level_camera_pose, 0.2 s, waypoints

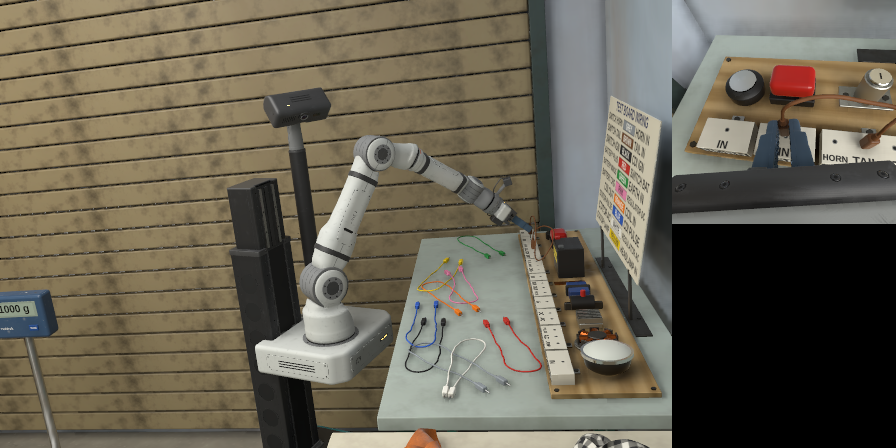R 534 634 2150, 76 65 1, 0 1 -100, 11. Base. Camera 1534, -3 25 97, 99 12 0
R633659788576565501500501400011 B500500500

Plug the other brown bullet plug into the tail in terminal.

R634660787576565501500501400000
